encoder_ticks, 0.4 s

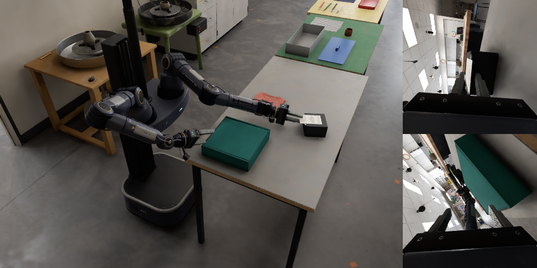R joints 65 49 49 118 -126 -27 149, 475 -160 155, 51 81 -29, -50 1 -87, 85. L joints -20 106 -86 61 27 -32 -37, 809 281 76, 98 19 -11, -11 -4 -99, 24. Torso joints 533. Base. Camera 1094 -1230 1221, -40 65 -65, 87 49 -4
2791,2611,2606,3390,616,1745,3745,85,1822,3260,1070,2741,2358,1688,1628,24,533,0,0,2048

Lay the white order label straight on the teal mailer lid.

2791,2610,2606,3391,617,1745,3746,85,1832,3249,1088,2725,2369,1685,1595,24,533,0,0,2048
